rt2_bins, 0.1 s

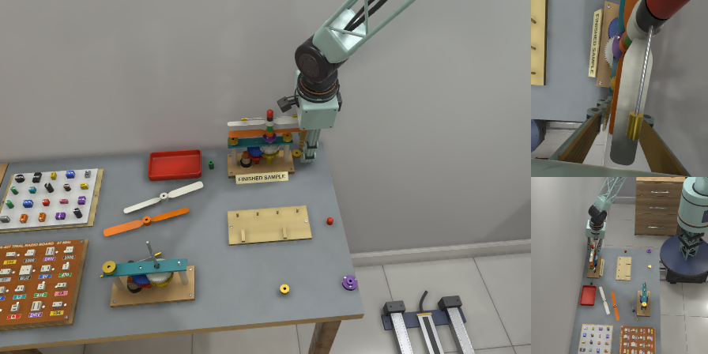R 48 -904 34, -8 -13 -99, -50 -85 15, 34. Base. Camera 600 -332 879, -37 -51 -78, -81 58 1

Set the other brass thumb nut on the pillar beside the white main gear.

0 131 126 127 128 128 128 205 128 128 128
